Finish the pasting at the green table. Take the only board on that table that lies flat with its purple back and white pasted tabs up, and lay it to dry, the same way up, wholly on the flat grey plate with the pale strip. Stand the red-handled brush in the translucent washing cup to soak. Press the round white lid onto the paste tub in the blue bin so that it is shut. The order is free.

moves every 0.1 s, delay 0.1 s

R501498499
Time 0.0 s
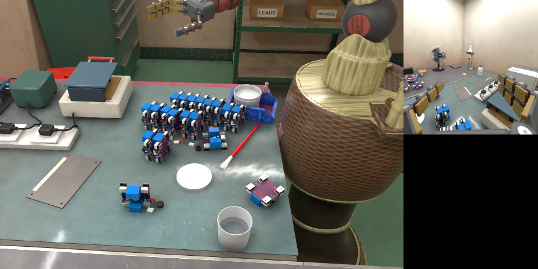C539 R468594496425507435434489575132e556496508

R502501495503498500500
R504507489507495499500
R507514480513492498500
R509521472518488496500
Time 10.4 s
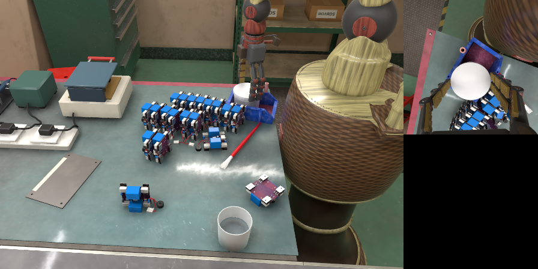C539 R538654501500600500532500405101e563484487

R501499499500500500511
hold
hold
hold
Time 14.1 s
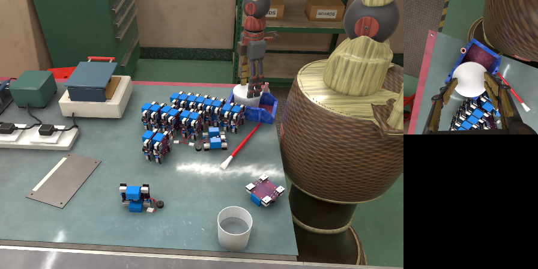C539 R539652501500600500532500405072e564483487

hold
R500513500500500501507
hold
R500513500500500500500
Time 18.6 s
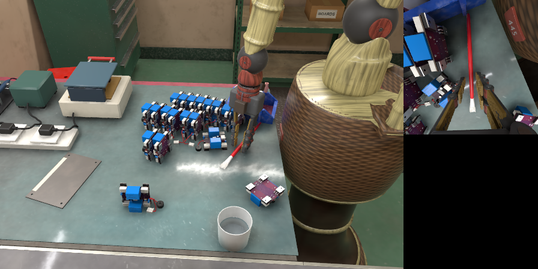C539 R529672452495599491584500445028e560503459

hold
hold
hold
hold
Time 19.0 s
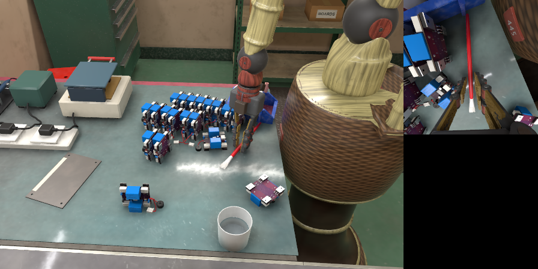C539 R529672451495599491584499445017e559503459

hold
hold
hold
R501497501
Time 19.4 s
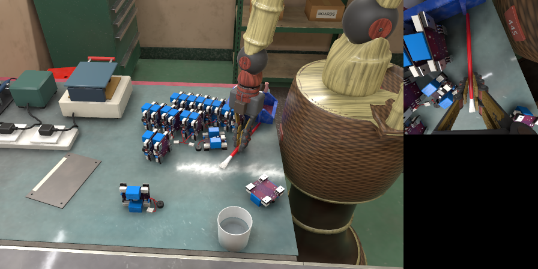C539 R528672451494599491584500445011e560503459

R500491499
R498483497
R497472496
R498465496
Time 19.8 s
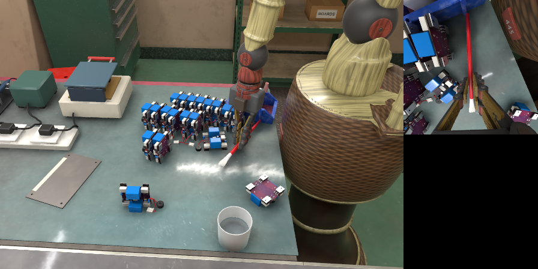C539 R528668451494599491584500445010e560500459

R499462497
R500465499
R500472500
R500481500e504486500
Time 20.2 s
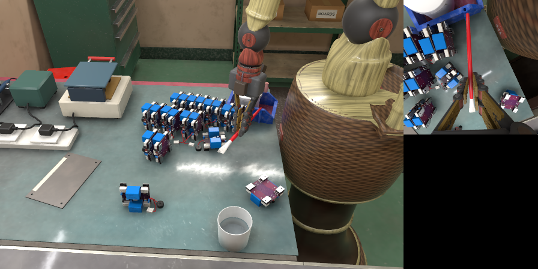C539 R527654449494599491584500445010e564487458

R501490500e499493500
Re497498500
hold
hold
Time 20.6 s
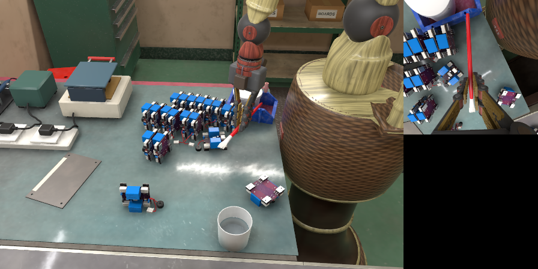C539 R527650449494599491584500445010e565483458

R501488501
R500476500500499501500
R499466494502495502500
R498464486505489503500e532482493
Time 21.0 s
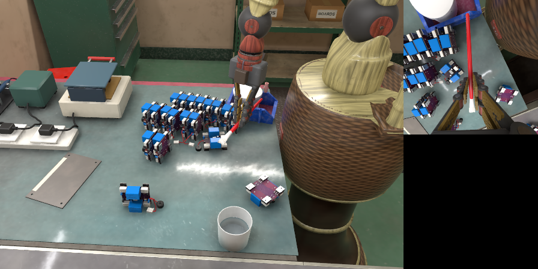C539 R526644449493599491584501446010e569480458

R495473476509482505500e530491487
R492484468512477507500e519500484
R491492464514474508500
R490495463514473508500
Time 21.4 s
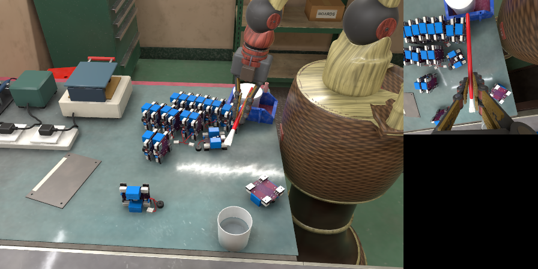C539 R524635438486599503595514471010e580475454

R490495464513473508500
R491494465512474508500
R492494465512474508500
R492494464513473508500
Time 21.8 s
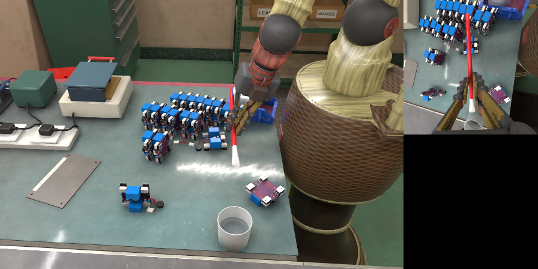C539 R519633423472595515596526512010e583478446

R491494463513473508500
R490494463513473508500
R491494464513473508500
R491494464513473509500
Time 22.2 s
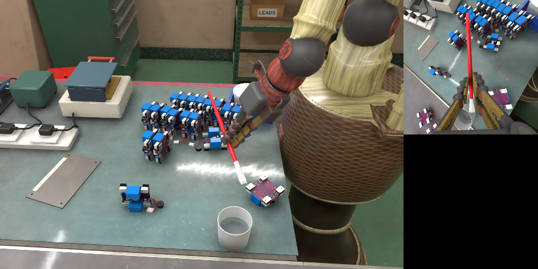C539 R515632407456588519580529552010e583482438

R492494464513473509500
R492494464513474508500
R491493463513474508500
R491494463513473508500
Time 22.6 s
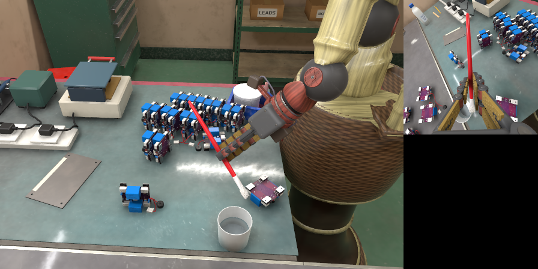C539 R511630392439578515552524582010e583486429

R491494464513473508500
R491493464512473508500
R492493466511475508500
R494494470511478507500
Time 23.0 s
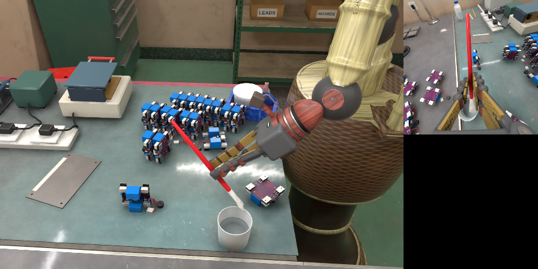C539 R507628376427569504515511598010e583490422

R496495478509483506500
R497496485505488504500
R499497494502494502500
hold
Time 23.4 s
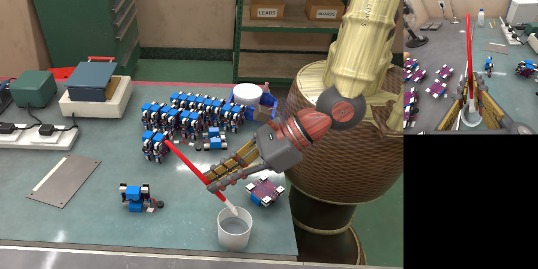C539 R505627367423563495493500600010e583492418

hold
hold
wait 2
R503508501
R506519501
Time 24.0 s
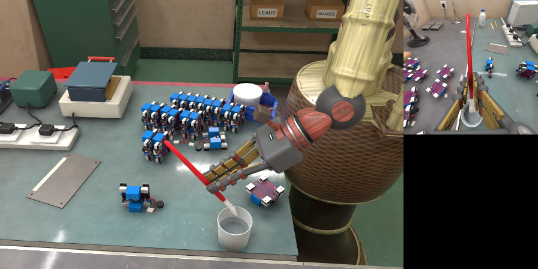C539 R505627367423563495493500600010e583492418

R509531501
R510536500
R509534501
R507526501
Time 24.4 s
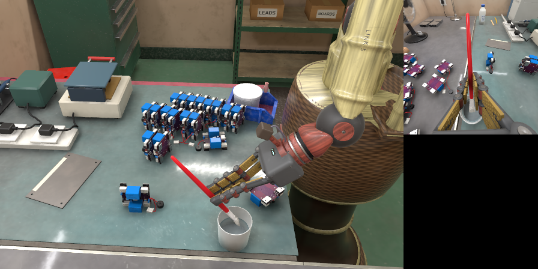C539 R507638367423563495493499600010e581500411

R504518502
R503514502
R502508502
R501502501
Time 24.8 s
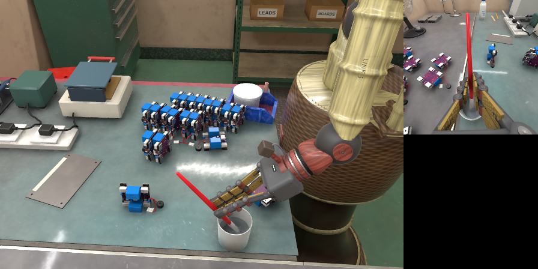C539 R509648368423563495493500600010e579506406

hold
hold
hold
hold
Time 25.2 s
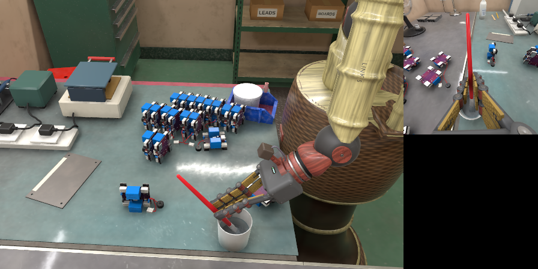C539 R509649368423563495493500600010e579507405

R501498500
hold
hold
hold
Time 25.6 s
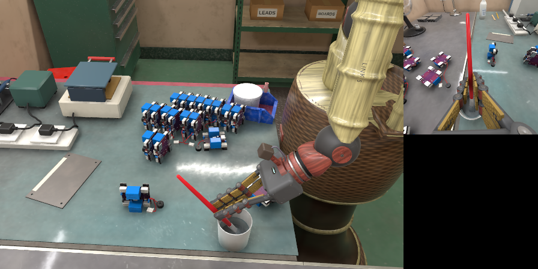C539 R509649367423563495493500600010e579507405

R501498501500500500534
hold
hold
hold
hold
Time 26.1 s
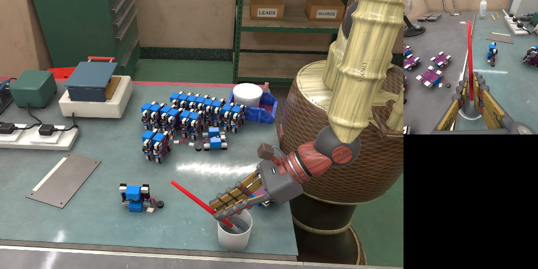C539 R509649367423563495493500600018e579507405

hold
hold
hold
hold
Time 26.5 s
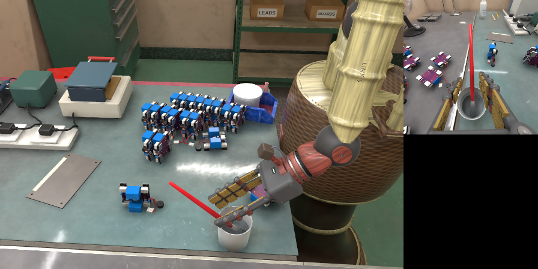C539 R509649367423563495493500600045e579507405

hold
hold
hold
R509491502
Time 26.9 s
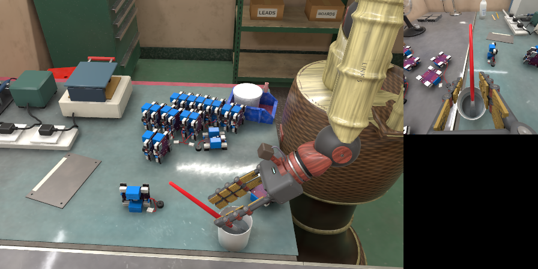C539 R509649367423563495493500600045e579507405

R518483504500500500540
R528477508499504499540e521484512
R534480514498510497540
R534493522498519495540
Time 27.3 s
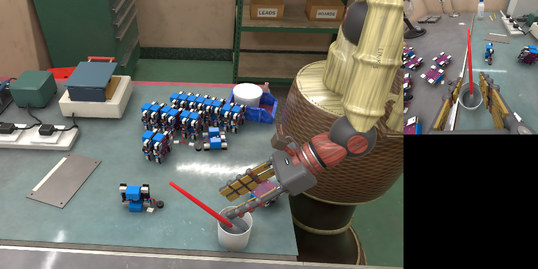C539 R517642369423564497496501600045e584502409

R531506528497526492540
R528515531497529491540
R527515531497530491540
R528516533497530491540
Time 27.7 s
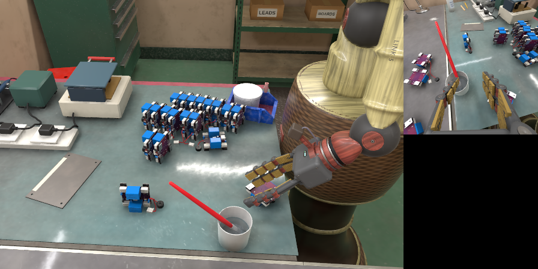C539 R529645380433572519531504595067e588499408

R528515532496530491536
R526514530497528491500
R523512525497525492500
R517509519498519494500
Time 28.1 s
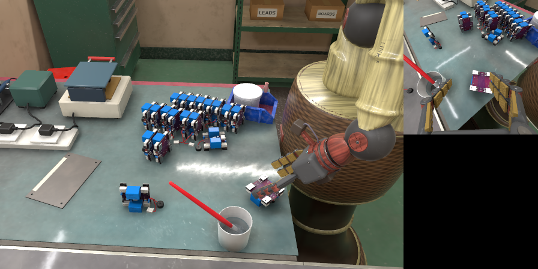C539 R540651392453580538566502576103e586500405

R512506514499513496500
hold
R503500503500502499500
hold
